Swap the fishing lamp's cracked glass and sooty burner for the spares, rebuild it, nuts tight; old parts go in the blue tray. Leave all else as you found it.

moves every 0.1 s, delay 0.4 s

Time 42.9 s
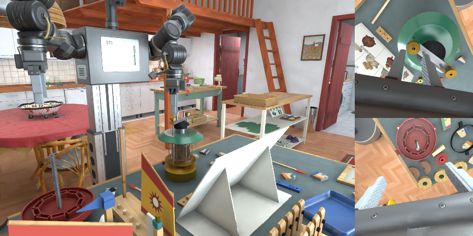C514 R404528405500600500543500410110e349446427 L497550464500600499525501597030e504454518

L497518497
L498518498500500500470
hold
L502504498
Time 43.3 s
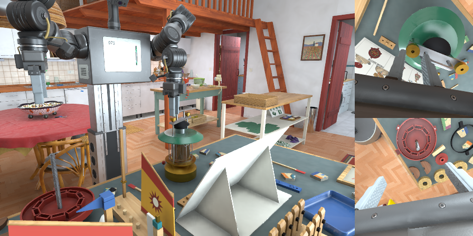C514 R404528405500600500543500410110e347446428 L497553463500600500540500592029e502455517

hold
hold
hold
L502502498500476500500
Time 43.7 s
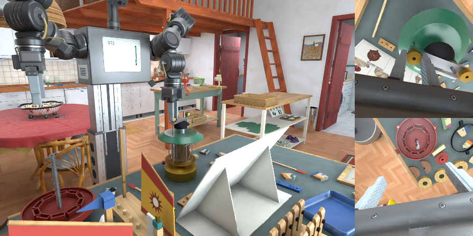C514 R402528404500600500543500410110e346447428 L496558463500600500540500592025e502458516

L502502498500452500500
L502502498500437500500
L502502498500437500500
L502502498500437500500
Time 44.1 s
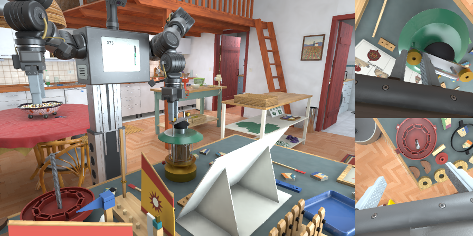C514 R402528404500600500543500410110e347446428 L496558463500600500539500592025e502458516

L502502498500436500500
L502502498501436500500
L502502498500436500500
L502502498500436500500e516506508
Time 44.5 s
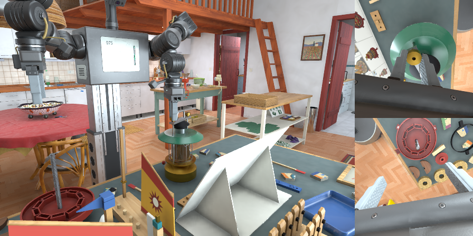C514 R403528404500600500543500410110e348446428 L496558463500600500461500592025e506463517

L502502498500436500500e513502507
L502502498500436500500e511497507
L503502498500436500500e510497506
L503502498501436500500e509496506
